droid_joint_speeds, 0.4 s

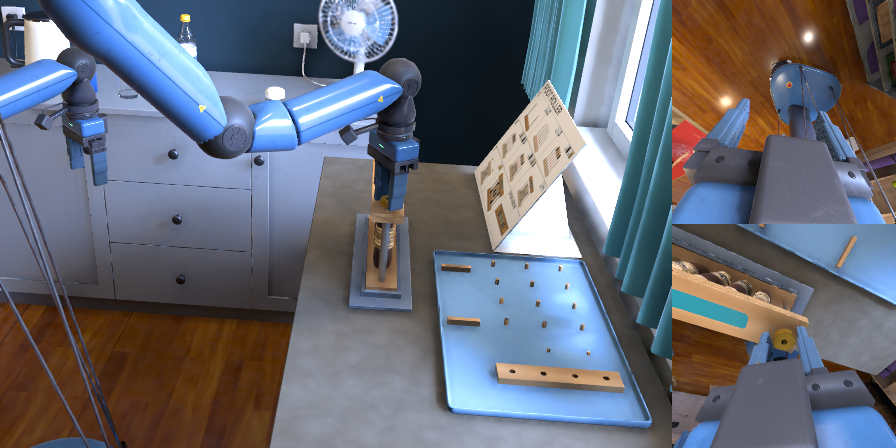R joints 8 35 69 0 -104 0, 628 -293 207, 0 0 -100, -13 -99 0, 37. L joints 6 -29 132 0 -103 0, 256 233 144, 0 0 -100, 10 -100 0, 94. Torso joints 823. Base. Camera -234 -1254 832, 54 70 -47, 80 -59 4

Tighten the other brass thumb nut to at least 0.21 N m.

[0.00, 0.00, 0.00, 0.00, 0.01, -2.09, 0.61, 0.00, 0.00, 0.00, 0.00, 0.00, 0.00, 0.00, 0.000, 0.000, 0.000, 0.000]
